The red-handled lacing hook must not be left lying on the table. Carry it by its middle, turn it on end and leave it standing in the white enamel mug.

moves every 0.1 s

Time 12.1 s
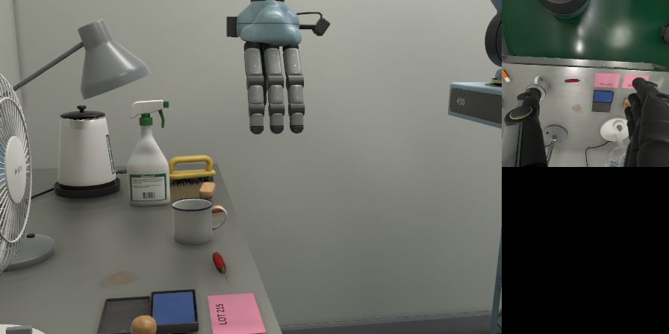C513 R507530472500600500513500401152t500408676i530590678m500590678r470590678e588399527

hold
Ri500503499r500503499
Ri500513494r500513494
Ri500520490r500520490
Ri500528483r500528483
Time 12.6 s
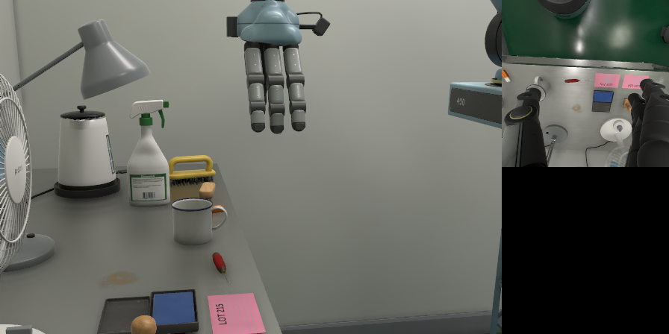C513 R507530472500600500513500401152t500408676i530605671m500590678r470605671e588399527

Ri500522485r500522485
Ri500512491r500512491
Ri500506494r500506494
hold
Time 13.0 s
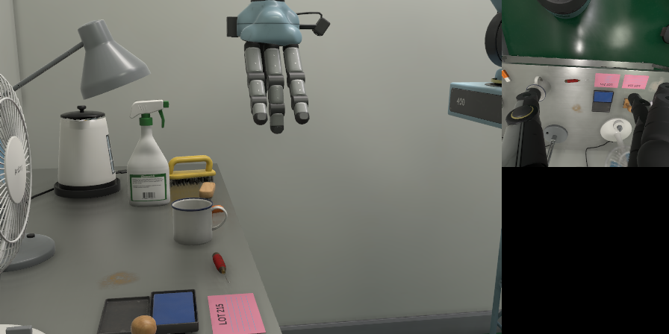C513 R507530472500600500513500401152t500407676i530621660m500590678r470621660e588399527

hold
R498503501500503500500t500504500m500497500
R496507502500507500500t500507500m500493500
R493513503500512500500t500510500m500490500
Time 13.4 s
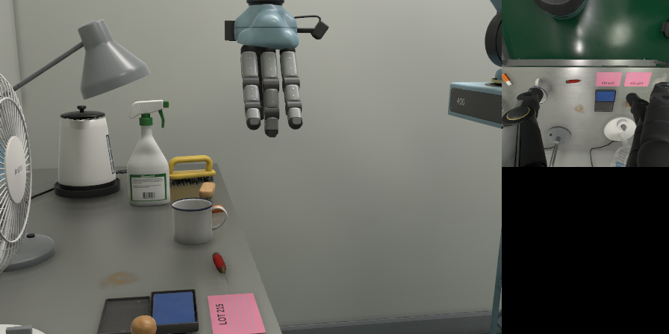C513 R506532473500600500506500400149t500413676i530619662m500585679r470619662e588400526

R490517504500515500500t500511500m500490500
R489520505500517500500t500510499m500490499
R488523505500517500500t500508499m500490499
R488525505500517500500t500506499m500489499
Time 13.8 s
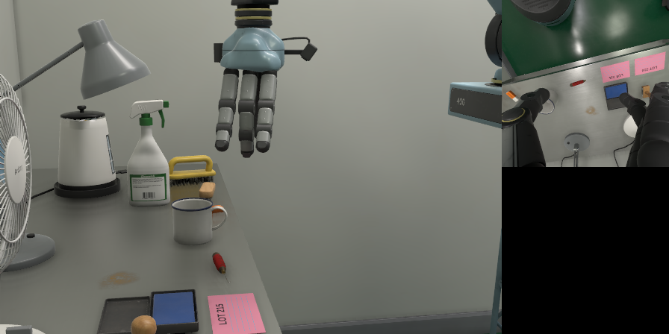C513 R502542475500600500480500402124t500424676i530619662m500571678r470619662e583404523

R487525505500517501500t500506500m500489500
R488526505500517501500t500507500m500489500
R490526505500518500500t500508500m500489500
R490526504500518500500t500508500m500489500
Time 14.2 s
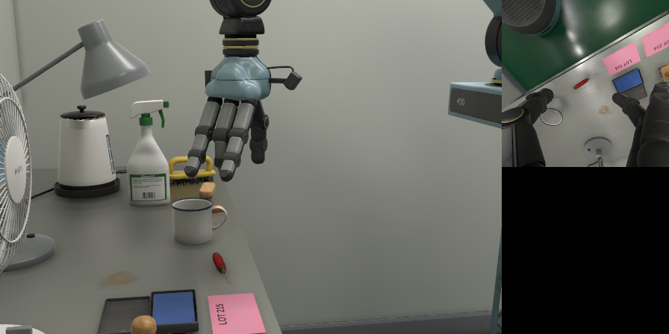C513 R496553477501600500455500411103t500431676i530619662m500558678r470619662e577411519

R489526505500517501500t500509500m500489500
R490526504500517501500t500509500m500488498
R491527504500517501500t500509500m500488493
R492527504500517500500t500509500m500488488
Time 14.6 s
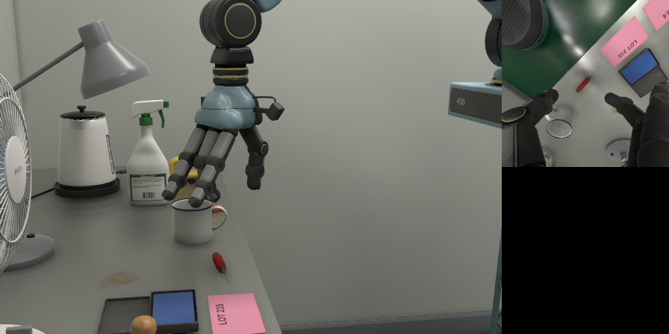C513 R492565479500600500433500426079t500441676i530619662m500543673r470619662e571418514

R492526504500517500500t500509500m500489485
R492527504500517501500t500509500m500490489
R493528503500517501500t500510496m500490494
R494526502500517501500t500511491m500492498
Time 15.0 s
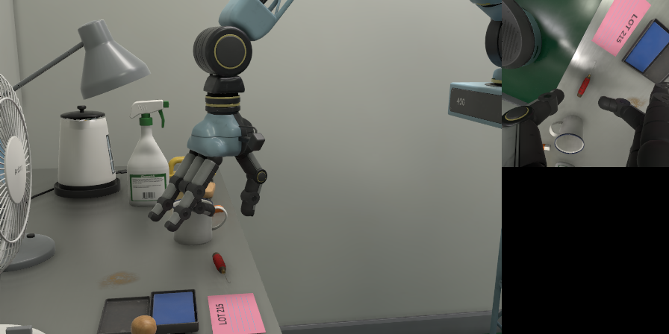C513 R489577480500600500416500445055t500452674i530619662m500530660r470619662e566426510

R495525503500517500500t500511486m500497499
R496522502499517500500t500511485m500497500
R496520502500517501500t500510489
R498516502500516501500t500508494
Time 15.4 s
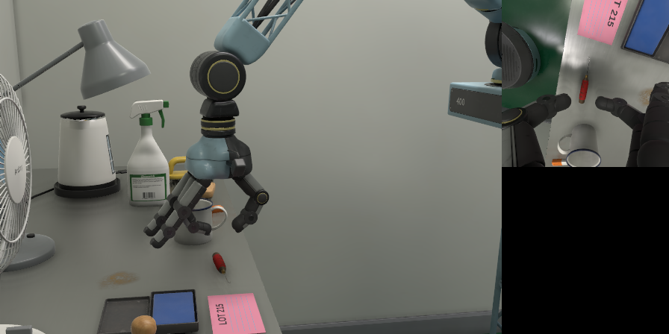C513 R487586481500600500405500469037t500466658i530619662m500526660r470619662e563433506

R499512500500513500500t500507499
R499507501500508500500t500496505m500497499
R499503500t500503500i500503498m500487494r500503498
Rt500503500m500501500
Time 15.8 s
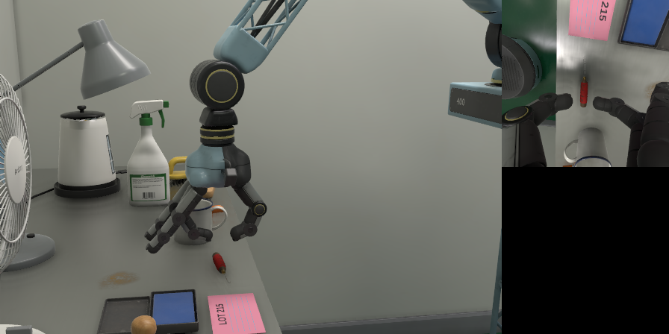C513 R487589481500600500402500479027t500468659i530620661m500519657r470620661e562435504

Ri500505496m500504501r500505496
Ri500504496m500507503r500504496
R500505500
R501513500i500502498r500502498
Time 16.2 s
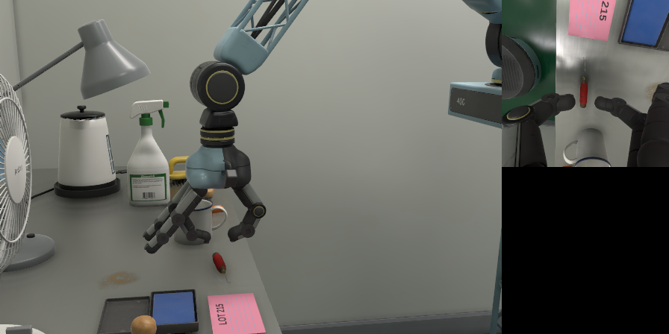C513 R487590481500600500402500478030t500472658i530621660m500525660r470621660e562436504

R501519500
R501521500
R501520500i500504496r500504496
R500518500
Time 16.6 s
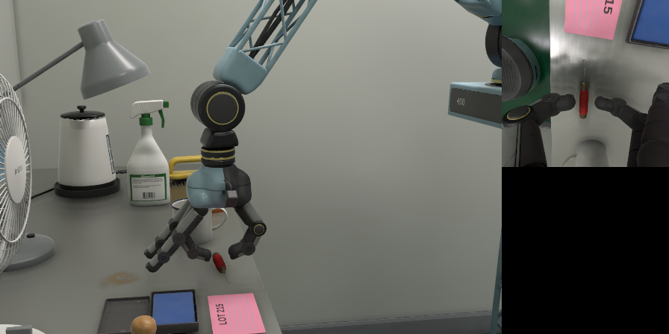C513 R487599481500600500402500478030t500472658i530622660m500525660r470622660e559441503

R500516500i500504496r500504496
R500512500
R500509500
R500507500
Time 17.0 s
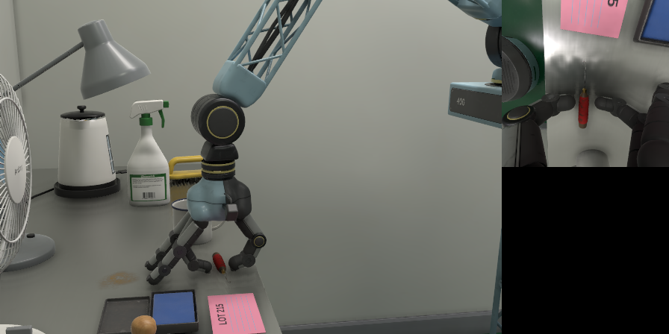C513 R487604481500600500402500478030t500472658i530622660m500525660r470622660e557445502

R500504500
Ri500503498r500503498
Rr500505496
Ri500503497m500501501r500503497
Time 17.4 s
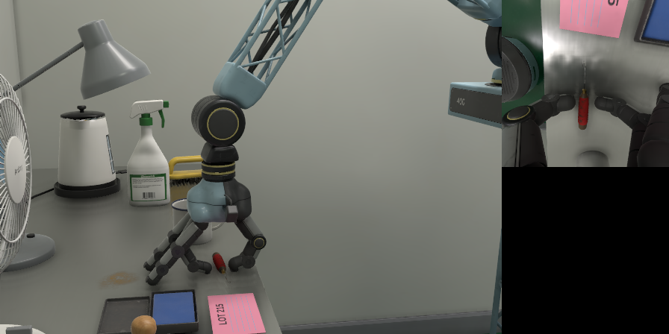C513 R487604481500600500402500478030t500472658i530623658m500525660r470625657e557446502

Rr500501499
R500500501i500501499
R500498501
Rt500504500m500497500
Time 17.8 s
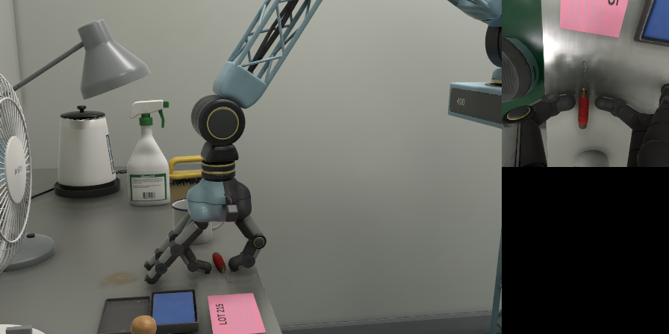C513 R487604481500600500402500478030t500472658i530625657m500526660r470623659e557446502

R500499500t500505500m500495500
Rt500505500m500495500
Rt500504500m500495500
Rt500503500m500495500
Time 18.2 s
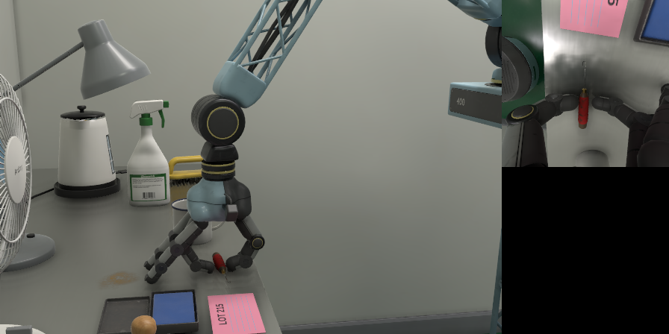C513 R487604481500600500402500478019t500477658i530625657m500520660r470623659e557445502

Rt500503500m500495500
Rt500503500m500495500
Rt500504500m500495500
Rt500504500m500495500
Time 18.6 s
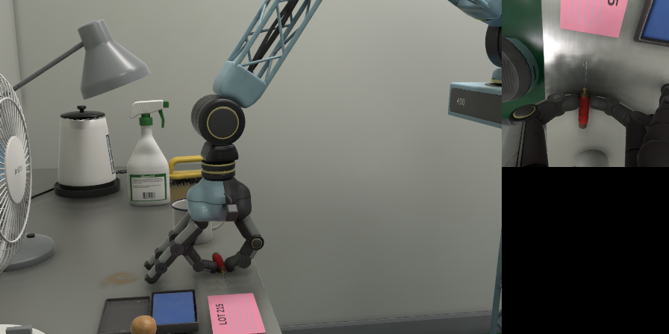C513 R487604481500600500402500478012t500480659i530625657m500515661r470623659e557445502

Rt500500499i500499501m500498499r500501499
Rt500501498i500493506m500496497r500498502
R501501500r500494505
R501499500t500504498i500492506m500494497r500492506
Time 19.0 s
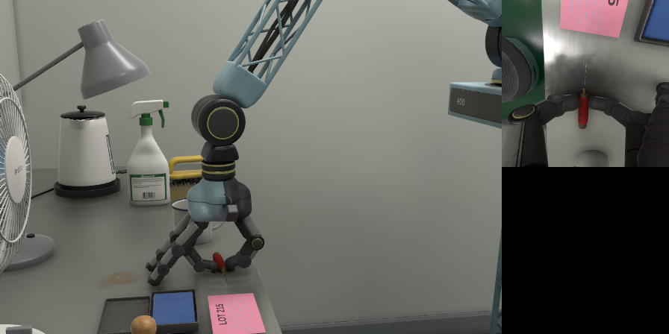C513 R487604481500600500402500478011t500480658i530620661m500514660r470619662e557445502

R500497500i500492506m500495498r500493506
R500495500i500492506r500494504
R501493500i500492505r500497502
R500488501i500492505
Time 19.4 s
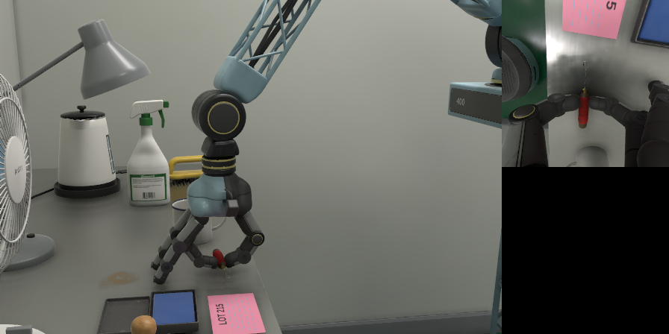C513 R487601481500600500402500478010t500480658i530610668m500514660r470611668e558444502

R500484501i500492505r500495503e506490499
R499481501497501499500i500492504
R499479502493503498500
R498477507489505497500i500496502r500495503e495482535
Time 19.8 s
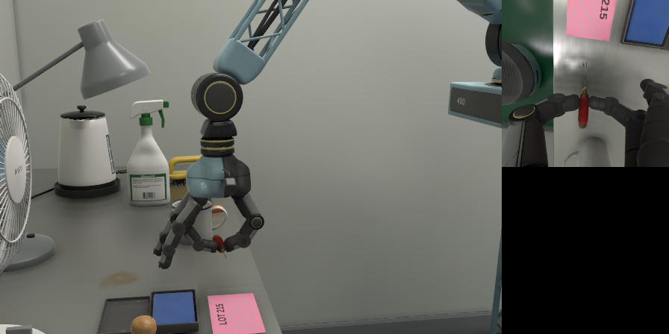C513 R487593482501600494402500481010t500480658i530601673m500514660r470607670e559438506

R497475509485506497500e492481546
R496475510483506497500e491482552
R494475513481506497500e493484550
R494476516481507497500e495487545
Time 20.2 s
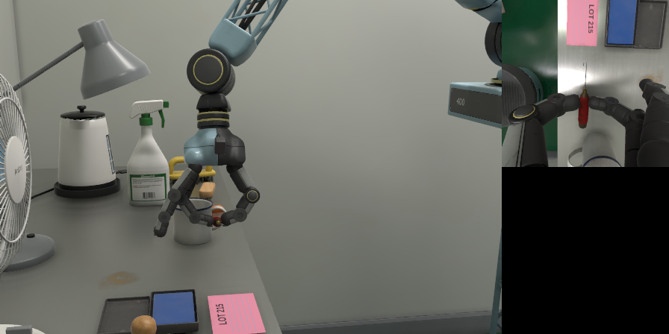C513 R485582486503595469400500490010t500480658i530600674m500514660r470604672e557430525

R494477517481507498500e496490542
R493479518481507498500e495493545
R492481520481507499500e493498552
R491483522481507499500
